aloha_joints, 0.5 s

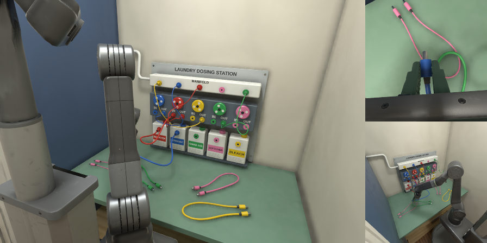R joints -40 24 98 22 35 -43, 445 304 163, 19 44 -88, 92 -39 0, 16. Torso joints 416. Base. Camera -345 -300 663, 89 31 -35, 34 -94 4
[-0.691, 0.411, 1.705, 0.389, 0.615, -0.750, 0.15, 0.416, 0.000, 0.000, 0.000]

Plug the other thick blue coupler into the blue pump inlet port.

[-0.737, 0.362, 1.630, -0.154, 0.623, 0.278, 0.00, 0.416, 0.000, 0.000, 0.000]
